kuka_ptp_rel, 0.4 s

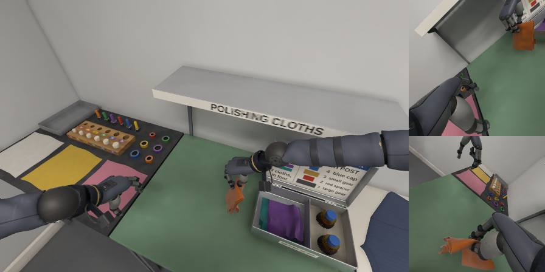R joints 92 42 -124 103 94 -22 -14, 492 -106 145, 0 0 -100, 37 93 0, 0, tips 14 33 125, 26 46 124, 7 49 126, -10 43 56, -22 42 51. L joints 67 79 -99 133 29 -39 55, 415 242 173, 8 -5 -100, -90 43 -9, 70, tips 15 -4 124, 24 -90 125, 6 -89 125, -10 -41 66, -21 -39 60. Torso joints 804. Head 0 43. Camera 133 0 721, 73 0 -68, 0 -100 0

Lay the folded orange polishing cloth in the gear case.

R: PTP_REL {A1 -0.33, A2 1.75, A3 0.61, A4 0.78, A5 -1.37, A6 -0.52, A7 1.00}
L: PTP_REL {A1 0.02, A2 0.07, A3 0.00, A4 -0.02, A5 0.10, A6 0.09, A7 -0.10}
L: GRIP(70.3)
